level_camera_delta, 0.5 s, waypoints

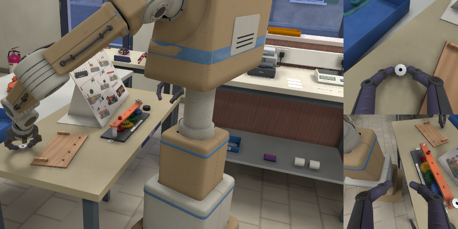R 11 463 1254, -32 77 -55, -87 1 50, 38, tips 0 -27 146, 0 27 146. L -476 578 1000, -31 77 56, 87 0 48, 27, tips 0 22 146, 0 -21 147. Base. Camera 594, 3 39 92, 100 -7 0

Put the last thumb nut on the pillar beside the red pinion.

R500500500500500500501t500500500i500500500 L500500500500500500481t500492498i500513497 B500500500
